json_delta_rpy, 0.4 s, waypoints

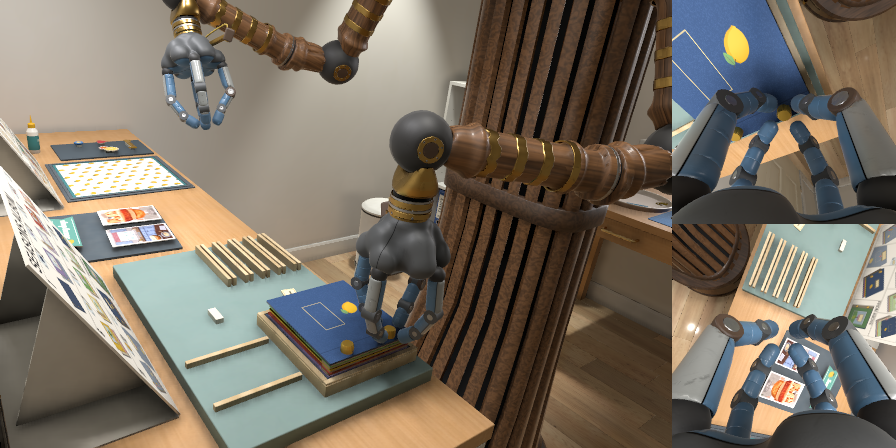R 525 -375 283, 1 50 -86, 94 -31 -17, 25, tips 0 -23 179, 22 0 179, 0 22 179, -22 0 179. L 480 208 95, 0 0 -100, -96 -28 0, 31, tips 0 26 179, 25 0 179, 0 -25 179, -25 -1 179. Base. Camera 979 675 531, -58 -72 -38, -80 59 10

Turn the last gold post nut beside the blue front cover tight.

{"right": {"position": {"x": 0.1, "y": 0.1, "z": 0.0}, "thumb": {"thumb_x": 0.0, "thumb_y": -0.6, "thumb_z": 0.2}, "index": {"index_x": 0.1, "index_y": 0.5, "index_z": -0.3}, "middle": {"middle_x": 0.0, "middle_y": 0.3, "middle_z": 0.1}, "ring": {"ring_x": 0.0, "ring_y": 0.3, "ring_z": -0.1}}, "left": {"position": {"x": 0.0, "y": -0.4, "z": -0.3}, "rotation": {"roll": 0.1, "pitch": 0.1, "yaw": 45.8}, "grip": 0.15, "thumb": {"thumb_x": 0.0, "thumb_y": -2.5, "thumb_z": 0.0}, "index": {"index_x": -2.5, "index_y": 0.0, "index_z": 0.0}, "middle": {"middle_x": 0.0, "middle_y": 2.4, "middle_z": 0.0}, "ring": {"ring_x": 2.5, "ring_y": 0.5, "ring_z": 0.0}}}
